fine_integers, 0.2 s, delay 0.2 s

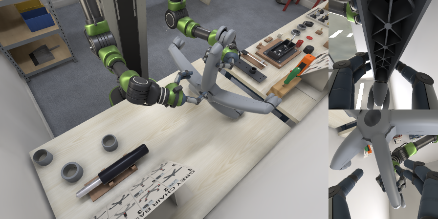R 600 51 323, -21 96 -17, -96 -17 20, 81, tips 0 -50 145, 12 48 147, -12 48 146. L 585 118 403, 30 -92 26, 95 31 0, 29, tips 0 23 145, 12 -23 146, -12 -23 147. Base. Camera 967 -294 855, -49 28 -83, 44 90 4
59983,5103,32325,-14035,13959,13961,8104,0,-4975,14517,1152,4842,14671,-1151,4835,14624,58491,11771,40331,8179,11200,-10621,2913,0,2307,14457,1152,-2335,14637,-1152,-2298,14664,0,0,0

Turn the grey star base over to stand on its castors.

60082,7611,33596,-15037,12307,14209,8147,0,-4942,14527,1152,4875,14670,-1151,4869,14623,56945,16869,45203,7198,9916,-11094,1466,0,122,13617,1152,-523,14023,-1151,-306,13864,0,3,0
